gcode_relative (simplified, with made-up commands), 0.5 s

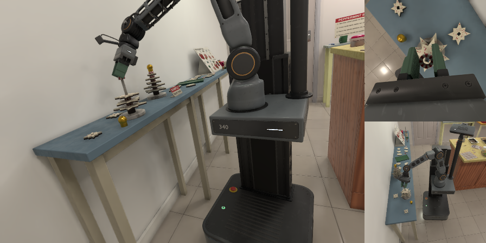R 299 -407 1041, 54 -20 -82, -35 -94 0, 26. Base. Camera 752 226 1042, -74 -60 -32, -57 80 -20

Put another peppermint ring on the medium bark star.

G91 G1 X0.1 Y0.2 Z-43.0 A0.0 B0.0 C0.0 S24.2
